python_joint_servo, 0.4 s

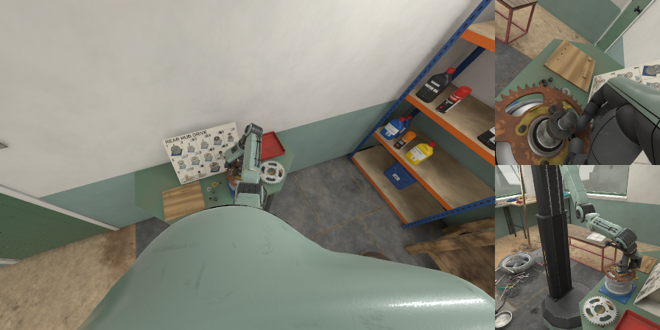R joints 18 32 58 31 -100 -104, 624 -81 144, 0 -9 -100, 1 100 -9, 5, tips 22 38 129, 24 73 131, 8 52 86, -14 49 77. Torso joints 826. Base. Head -14 58. Camera 98 -18 993, 52 -13 -85, -24 -97 0
arm.servo_j([0.314, 0.564, 1.017, 0.535, -1.738, -1.820])
arm.gripper.move(0.005)
arm.move_thumb(0.022, 0.038, 0.129)
arm.move_index(0.024, 0.073, 0.131)
arm.move_middle(0.008, 0.052, 0.086)
arm.move_ring(-0.014, 0.049, 0.077)
torso.move(0.826)
base.move(0.000, 0.000, 0.000)
head.move(-0.243, 1.006)

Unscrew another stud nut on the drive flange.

arm.servo_j([0.340, 0.460, 1.178, 0.564, -1.614, -1.523])
arm.move_middle(0.008, 0.052, 0.089)
arm.move_ring(-0.014, 0.048, 0.080)
